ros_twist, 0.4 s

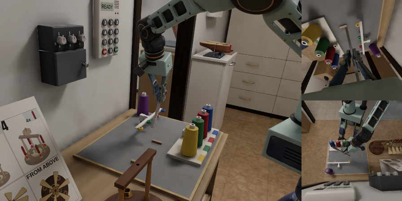R 509 152 193, 18 -39 -90, 92 40 1, 9. Base. Camera -117 764 499, 69 -63 -35, -65 -76 8

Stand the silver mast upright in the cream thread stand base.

twist: {linear: {x: -0.091, y: -0.076, z: 0.035}, angular: {x: -0.66, y: -0.28, z: -0.01}}
gripper: {position: 0.000}
cmd_vel: {linear: {x: 0.000, y: 0.000}, angular: {z: 0.000}}
